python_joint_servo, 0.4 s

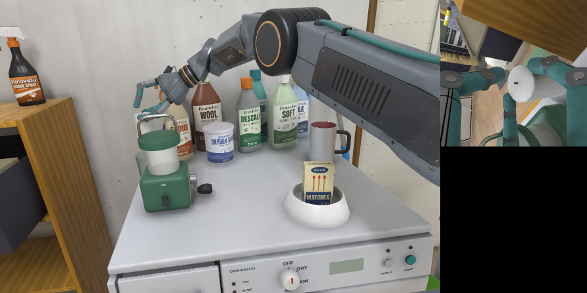R joints -19 64 38 41 75 69, 720 444 1060, 6 86 -50, -4 -50 -86, 38, tips 0 -20 142, 29 10 145, -30 10 145. Torso joints 518. Camera -54 287 1229, 93 -7 -36, -10 -99 -8
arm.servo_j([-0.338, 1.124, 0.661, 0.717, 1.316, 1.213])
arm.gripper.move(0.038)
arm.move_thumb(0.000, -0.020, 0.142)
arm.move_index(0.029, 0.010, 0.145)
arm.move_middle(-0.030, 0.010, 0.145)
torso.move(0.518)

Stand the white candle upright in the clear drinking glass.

arm.servo_j([-0.347, 1.148, 0.620, 0.718, 1.311, 1.233])
arm.gripper.move(0.023)
arm.move_index(0.010, 0.006, 0.139)
arm.move_middle(-0.010, 0.006, 0.139)
